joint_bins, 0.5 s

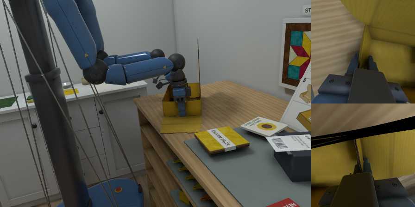R joints -12 8 86 -1 -92 23, 488 -132 15, 5 -1 -100, -19 -98 0, 6. L joints -16 -1 97 -2 -63 5, 527 93 46, 52 -12 -85, -21 -98 1, 29. Torso joints 780. Base. Camera 373 -1106 419, 0 94 -33, 99 -4 -10

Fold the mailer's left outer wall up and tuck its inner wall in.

128 128 128 128 128 128 0 130 129 125 128 130 127 0 128 128 128 128
